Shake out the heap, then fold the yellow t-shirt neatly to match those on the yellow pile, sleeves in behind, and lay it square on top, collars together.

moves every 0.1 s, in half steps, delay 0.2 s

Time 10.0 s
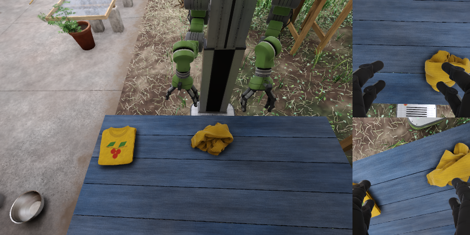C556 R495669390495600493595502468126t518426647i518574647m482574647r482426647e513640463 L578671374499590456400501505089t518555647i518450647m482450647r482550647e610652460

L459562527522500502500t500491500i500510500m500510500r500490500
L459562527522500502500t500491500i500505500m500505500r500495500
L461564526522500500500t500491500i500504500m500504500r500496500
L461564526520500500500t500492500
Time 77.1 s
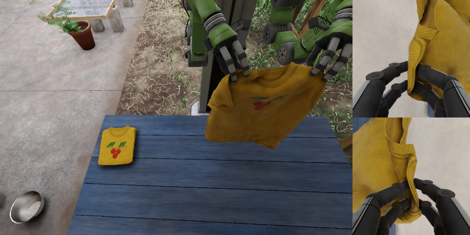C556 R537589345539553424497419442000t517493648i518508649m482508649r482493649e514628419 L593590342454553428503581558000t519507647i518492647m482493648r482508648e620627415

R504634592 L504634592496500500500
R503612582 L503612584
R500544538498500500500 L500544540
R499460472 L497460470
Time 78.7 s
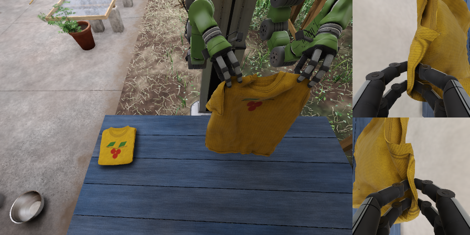C556 R538599350538552423497418443000t517493648i518508649m482508649r482493649e514633423 L594599347454552428503582557000t519507647i518492647m482493648r482508648e620632420

R501546546 L503544548
R503622596 L505622596
R504622590 L502622590
R501562544e500562538 L501562544e497550549
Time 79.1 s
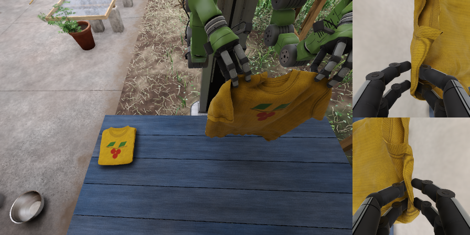C556 R538599347538552424497418442000t517493648i518508649m482508649r482493649e515641430 L594599345454552428503582557000t519507647i518492647m482493648r482508648e620641426

R500508498 L500508498e502500496
R499474476e500490484 L499474476e503472470
R500458478 L500458478
R499458490 L499460490
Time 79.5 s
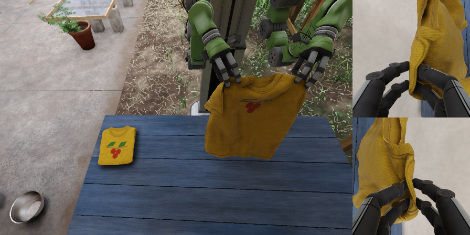C556 R538608357538551423497418444000t517493648i518508649m482508649r482493649e515646433 L594609354454551427503582557000t519507647i518492647m482493648r482508648e619645430

R500466504 L498466504
R499480510 L499480510
hold
hold
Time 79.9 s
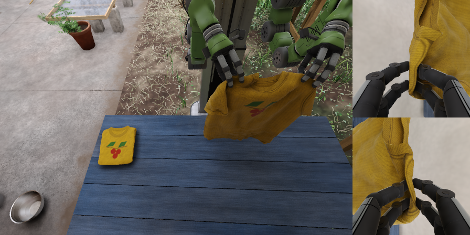C556 R538601353538552424497418443000t517493648i518508649m482508649r482493649e515640430 L594601350454552428503582557000t519507647i518492647m482493648r482508648e620639426

hold
hold
hold
hold
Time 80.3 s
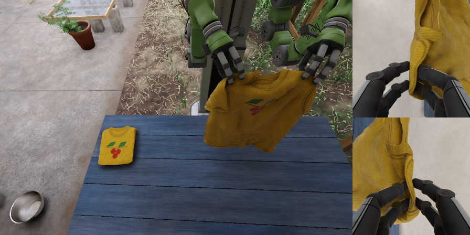C556 R538601353538552424497418443000t517493648i518508649m482508649r482493649e515640430 L594601350454552428503582557000t519507647i518492647m482493648r482508648e620640426

R501498506 L501498506
R500498504
hold
hold
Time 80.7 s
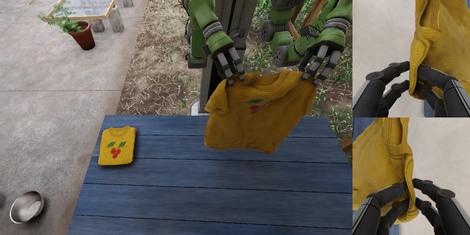C556 R538601353538552424497418443000t517493648i518508649m482508649r482493649e515640430 L594601351454552428503582557000t519507647i518492647m482493648r482508648e620640426

hold
hold
hold
hold
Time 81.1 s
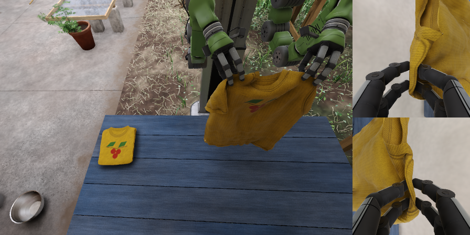C556 R538601353538552424497418443000t517493648i518508649m482508649r482493649e515640430 L594602350454552428503582557000t519507647i518492647m482493648r482508648e620640426

hold
hold
L500498502
hold
